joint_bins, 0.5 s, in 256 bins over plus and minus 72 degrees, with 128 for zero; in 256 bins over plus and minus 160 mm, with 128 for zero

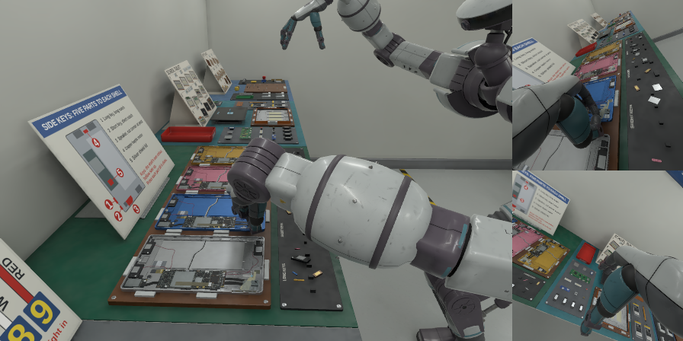R joints 140 74 -65 111 86 -95 35, 648 -418 360, 0 0 -100, 100 0 0, 119, tips 21 -14 152, 30 130 154, 6 130 155. L joints 96 62 -54 92 106 -66 -37, 774 325 16, -2 -15 -99, -51 85 -12, 0, tips 24 -49 133, 28 -66 136, 9 -55 79. Torso joints 273. Base. Camera 693 970 444, 9 -91 -41, -100 -10 -1

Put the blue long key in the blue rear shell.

128 128 128 128 128 128 128 255 128 128 128 128 128 128 128 128 128 134 116 127 109 138 103 97 0 128 128 128 128 128 128 128 128 128 128 128 128 128
